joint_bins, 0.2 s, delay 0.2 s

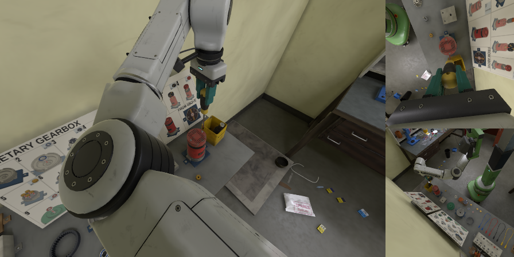R joints -50 81 70 78 -76 -107 34, 872 110 354, 0 0 -100, 84 54 0, 31. Torso joints 586. Base. Head -6 52. Camera 517 187 651, 61 -6 -79, -10 -99 0

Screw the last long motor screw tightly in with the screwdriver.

129 125 124 129 132 125 38 58 128 128 128 128 128 128
